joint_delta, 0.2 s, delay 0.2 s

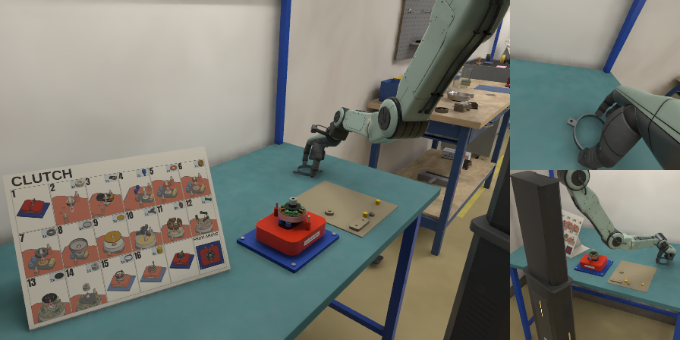R joints 18 24 56 17 -44 -4, 721 -127 24, 7 24 -97, 95 -30 0, 49, tips 20 8 149, 19 101 148, 8 52 78, -13 49 70. Torso joints 841. Base. Camera -382 694 587, 81 -44 -39, -46 -89 3

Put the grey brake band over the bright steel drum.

R452427678392417669485t500515499i501487499m500501498r499502497 B500500500
